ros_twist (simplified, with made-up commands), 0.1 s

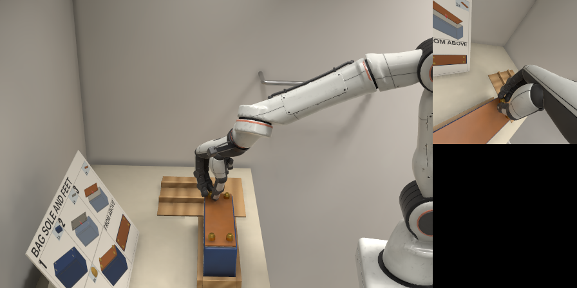R 598 -85 141, 0 -1 -100, 71 -70 1, 10, tips 21 50 177, 34 81 179, 9 83 178, -14 57 93, -30 55 84. Base. Camera 431 1059 862, 12 -89 -45, -99 -16 4

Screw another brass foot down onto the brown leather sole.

twist: {linear: {x: -0.004, y: -0.002, z: -0.009}, angular: {x: 0.02, y: -0.02, z: 0.39}}
gripper: {position: 0.008}
thumb: {thumb_x: 0.000, thumb_y: 0.000, thumb_z: 0.000}
index: {index_x: 0.004, index_y: 0.012, index_z: -0.005}
middle: {middle_x: 0.000, middle_y: 0.000, middle_z: 0.000}
ring: {ring_x: 0.000, ring_y: 0.000, ring_z: 0.000}
little: {little_x: 0.000, little_y: 0.000, little_z: 0.000}
cmd_vel: {linear: {x: 0.000, y: 0.000}, angular: {z: 0.00}}
